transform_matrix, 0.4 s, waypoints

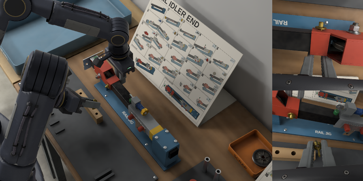R 417 -27 97, 77 -20 -60, 4 -93 37, 14. L 556 30 78, 1 0 -100, -1 100 0, 14. Base. Camera 54 -800 1206, 36 52 -78, 82 -57 0
right matrix: 0.632 0.043 0.773 0.417 0.308 -0.930 -0.200 -0.027 0.711 0.365 -0.602 0.097; gripper: 0.014
left matrix: -1.000 -0.014 0.011 0.556 -0.014 1.000 0.002 0.030 -0.011 0.001 -1.000 0.078; gripper: 0.014
base: 0.000 0.000 0.000

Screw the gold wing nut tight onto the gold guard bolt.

right matrix: 0.139 0.013 0.990 0.462 0.692 -0.717 -0.088 0.030 0.709 0.697 -0.109 0.077; gripper: 0.000
left matrix: -1.000 -0.015 0.010 0.556 -0.014 1.000 0.001 0.030 -0.010 0.001 -1.000 0.078; gripper: 0.000
